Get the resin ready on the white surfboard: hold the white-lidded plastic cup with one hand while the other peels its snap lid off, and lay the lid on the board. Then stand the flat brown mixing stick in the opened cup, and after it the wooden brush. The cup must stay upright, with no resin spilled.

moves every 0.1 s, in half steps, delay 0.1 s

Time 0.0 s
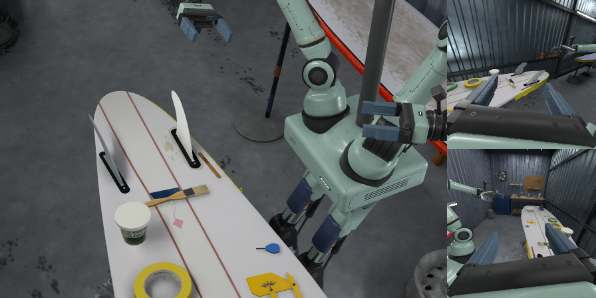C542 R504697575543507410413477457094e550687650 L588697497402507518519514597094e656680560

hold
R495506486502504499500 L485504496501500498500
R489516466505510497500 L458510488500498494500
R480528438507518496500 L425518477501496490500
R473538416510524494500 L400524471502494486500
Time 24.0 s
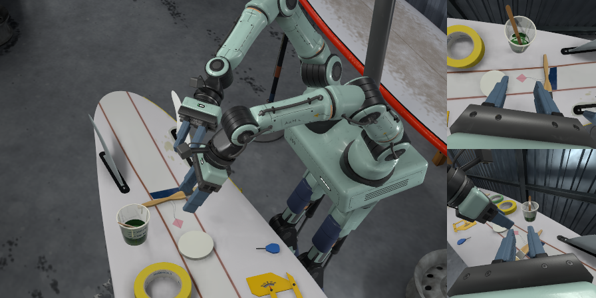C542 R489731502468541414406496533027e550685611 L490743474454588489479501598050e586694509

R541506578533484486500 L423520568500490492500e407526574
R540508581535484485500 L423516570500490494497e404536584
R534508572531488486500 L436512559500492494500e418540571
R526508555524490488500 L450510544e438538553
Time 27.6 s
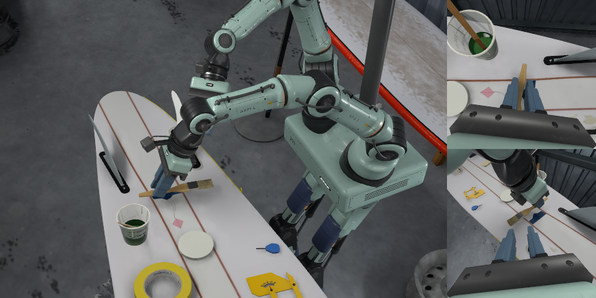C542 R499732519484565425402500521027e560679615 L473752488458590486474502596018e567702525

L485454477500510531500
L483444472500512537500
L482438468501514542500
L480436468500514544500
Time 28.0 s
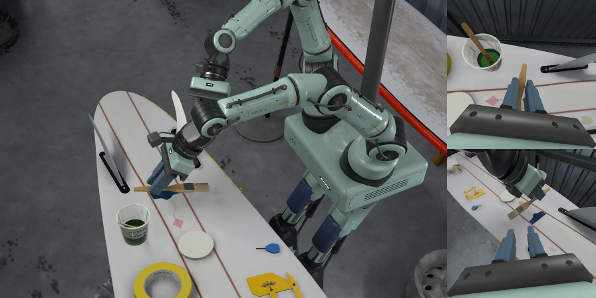C542 R499732519484565425402500521027e560679615 L470743483438578490481497598018e574696521

L482436468500514546500
L481436470500514546500
L484438469498514545500
L484440469499514543500
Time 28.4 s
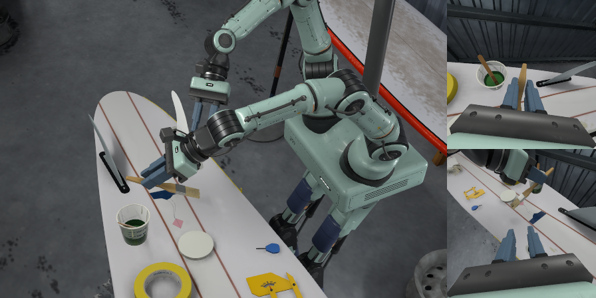C542 R499732519484565425402500521027e560679615 L467733479421561495490494599018e582694513

L484442469499514543500
L484444469500514544500
L484446467500514546500
L486448467500514546500
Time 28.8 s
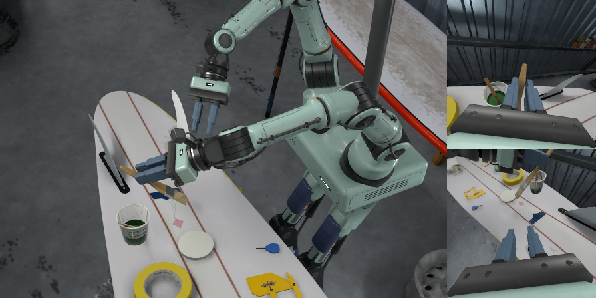C542 R499732519484565425402500521027e560679615 L464722472406535503501493600018e586697504

L488450468498514545500
L488450470498514545500
L488452470498514545500
L488454470500514544500
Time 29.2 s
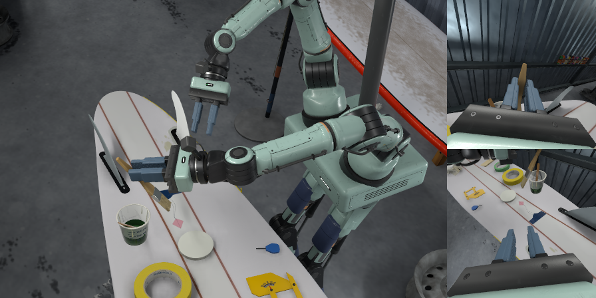C542 R499732519484565425402500521027e560679615 L462714468401512510510495599018e588706493

L490456470499514543500
L493458473500512539500
L494468478499510533500
L496476484500508523500
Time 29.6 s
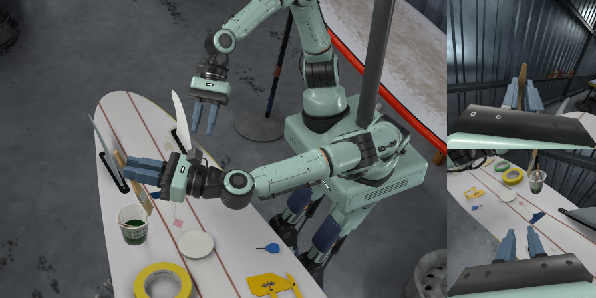C542 R499732519484565425402500521027e560679615 L461707463402488518518499598018e584717488

L498488491500504515500
L499494498500502506500
hold
hold
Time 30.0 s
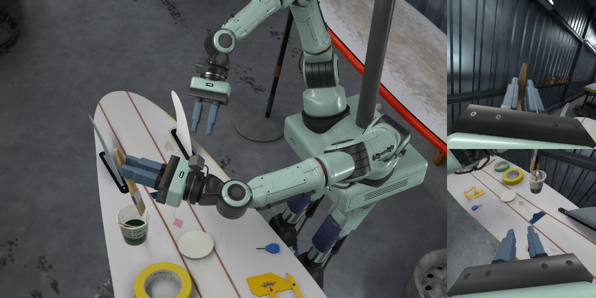C542 R499732519484565425402500521027e560679615 L461705461404482520520500598018e582720487

hold
L498524501
L495550503
L493576502
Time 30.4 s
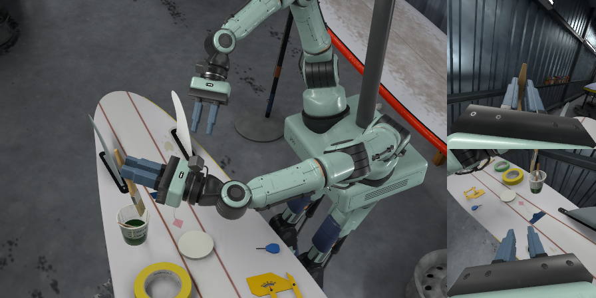C542 R499732519484565425402500521027e560679615 L460710462404482520520500598018e582722486

L493582502
L493574502
L495560503
L496548501
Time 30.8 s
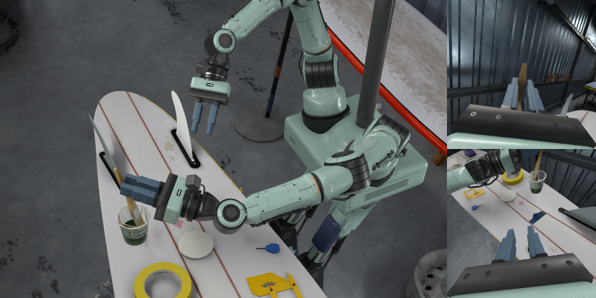C542 R499732519484565425402500521027e560679615 L459722462404482520520500598018e583727483

L498540501
L498526499
L500514500500500500521
L500504500
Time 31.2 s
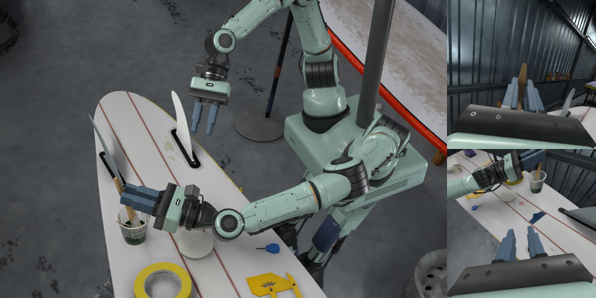C542 R499732519484565425402500521027e560679615 L459727462404482520520500598039e583730482

hold
hold
hold
hold
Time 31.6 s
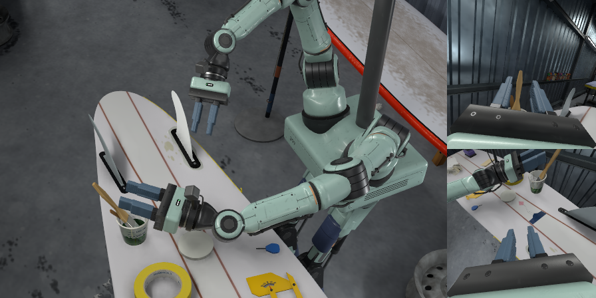C542 R499732519484565425402500521027e560679615 L459727462404482520520500598039e583730482

L524490494
R500500500500500500540 L548480490499500498500
R500500500500500500540 L567478489497500487500
R502500501500500500540 L569486498495500474509
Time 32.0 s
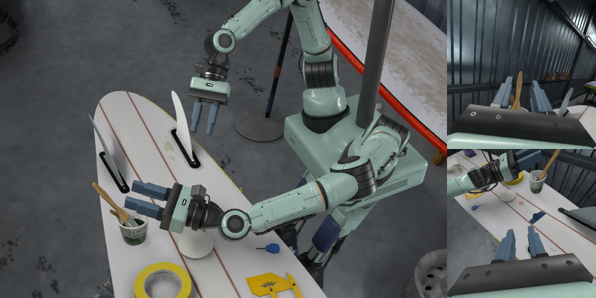C542 R499732519484565425402500521060e560679615 L465725461403484520520500598039e590725480

R500500500500500500535 L559500504492500462500
L549510509491500456510
L541518509490500454500
R500500500 L541518509490500454511
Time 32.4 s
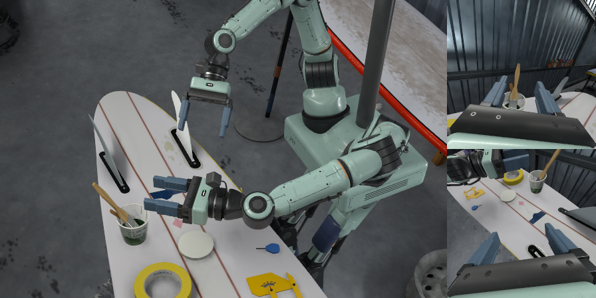C542 R499732519484565425402500521094e560679615 L475726462403513520520500598069e597710485

L542518507490500454500
L541516509492500454512
L541518509492500454500
L543516510492500454509
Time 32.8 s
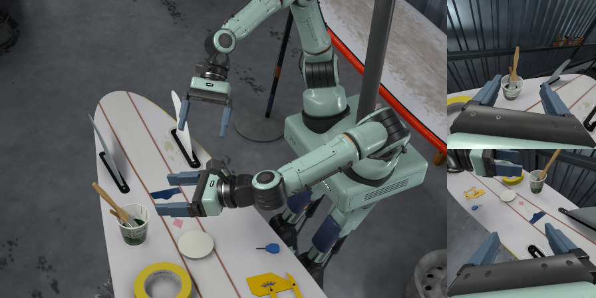C542 R499732519484565425402500521094e560679615 L482729464409537518520500598081e598700493

L541516509491500456500
L539514509491500458504
L531512507492500467500
L524510504495500474500
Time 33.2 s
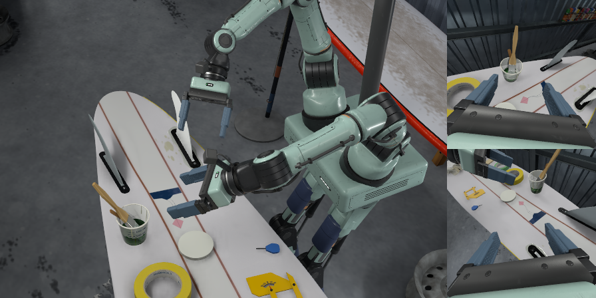C542 R499732519484565425402500521094e560679615 L489732465422561516520500598094e597695498

L514506502
hold
hold
hold
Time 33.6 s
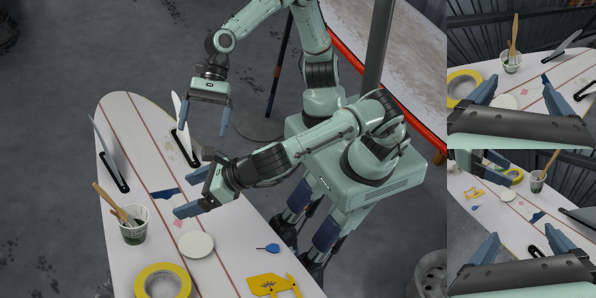C542 R499732519484565425402500521094e560679615 L490732466425564515520500598094e596695499

hold
hold
hold
hold
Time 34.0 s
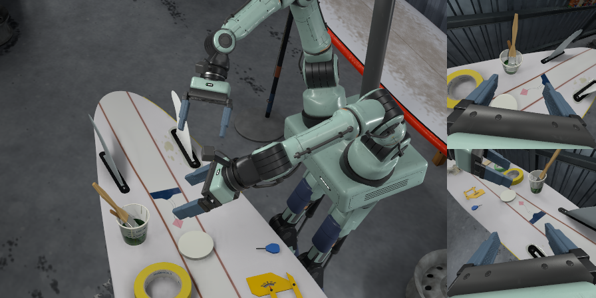C542 R499732519484565425402500521094e560679615 L490732466425564515520500598094e596695499

hold
hold
hold
hold
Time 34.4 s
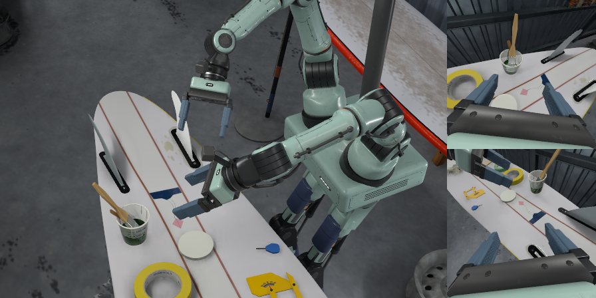C542 R499732519484565425402500521094e560679615 L490732466425564515520500598094e596695499

hold
hold
hold
hold
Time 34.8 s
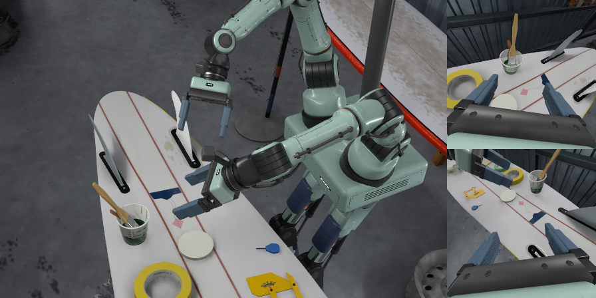C542 R499732519484565425402500521094e560679615 L490732466425564515520500598094e596695499

done
